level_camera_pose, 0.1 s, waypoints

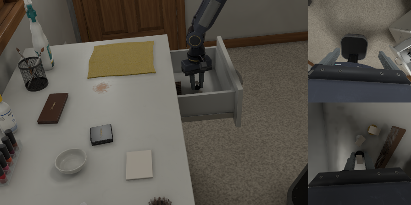R 100 849 1230, 0 100 0, -95 0 -30, 24. L 405 422 695, 0 100 0, -74 0 67, 110. Camera 1473, -5 60 80, 100 9 0
R525712557500600500405500470024 L601605424500600500426500567110

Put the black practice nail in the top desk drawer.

R525717557500600500404500471040
